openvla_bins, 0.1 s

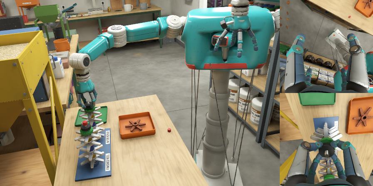R -242 52 1110, 8 89 45, 74 25 -62, 33, tips 0 -21 122, 23 0 122, 0 25 123, -23 0 123. L 372 -173 915, 8 89 46, -98 -1 19, 126, tips 0 73 123, 73 0 123, 0 -73 123, -73 0 123. Base. Camera 1597, -8 -89 -46

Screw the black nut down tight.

128 128 128 131 164 146 36 128 128 128 128 128 128 128 128 128 128 128 128 128 128 128 128 128 128 255 128 128 128 128 128 128 128 128 128 128 128 128 128 128 128
